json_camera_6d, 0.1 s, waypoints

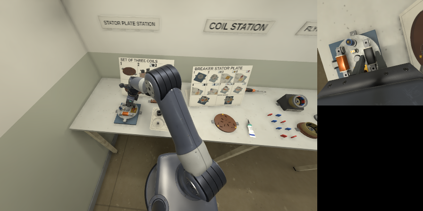R -221 -15 800, -37 55 75, 8 -79 61, 33. Base. Head 6 53. Camera 1530, 0 -61 -80
{"arm": {"position": [-0.221, -0.015, 0.800], "rotation": [-0.925, -0.291, -0.246, 0.084, -0.786, 0.613], "gripper": 0.033}, "base": [0.000, 0.000, 0.000], "head": [0.098, 0.918]}

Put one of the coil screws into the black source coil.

{"arm": {"position": [-0.220, -0.022, 0.791], "rotation": [-0.923, -0.293, -0.248, 0.085, -0.786, 0.612], "gripper": 0.033}, "base": [0.000, 0.000, 0.000], "head": [0.081, 0.915]}
